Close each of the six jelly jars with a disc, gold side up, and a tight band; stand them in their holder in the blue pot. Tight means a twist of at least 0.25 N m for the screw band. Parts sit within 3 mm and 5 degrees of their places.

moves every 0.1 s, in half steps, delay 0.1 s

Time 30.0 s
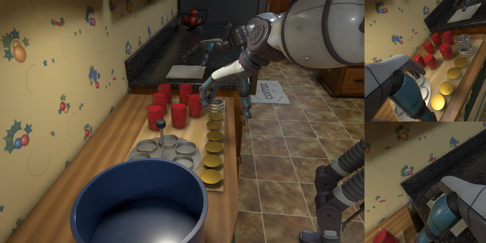C530 R512598573433555450440500580119t521486652i530630654m506630654e664557634 L533594432498600501577502437119t521514652i534371654m509370654e599501316

hold
hold
hold
hold
hold
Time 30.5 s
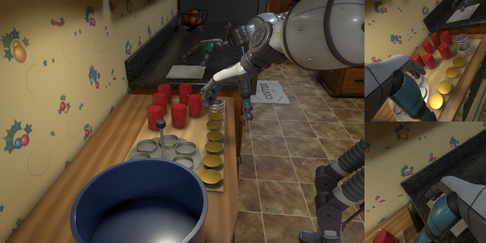C530 R512598573433555450440500580119t521486652i530630654m506630654e664557634 L533594431498600502577502436119t521514652i534371654m509370654e600500316

L498502498e502510498
L497502495e505512497
L497502495e505512497
L495500493500498500500e505508497
L495504493e505512495
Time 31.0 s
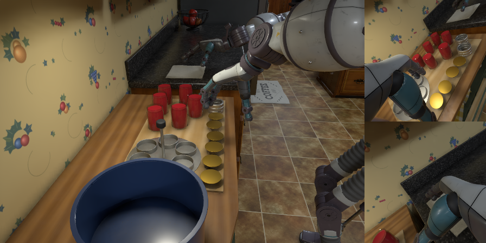C530 R512598573433555450440500580119t521486652i530630654m506630654e664558634 L532595431498600502577502437119t521514652i534371654m509370654e600502315

L495504493500498500500e505514495
L495504493500498500500e505516495
L495504493500496500500e508516491
L495506493e508518491
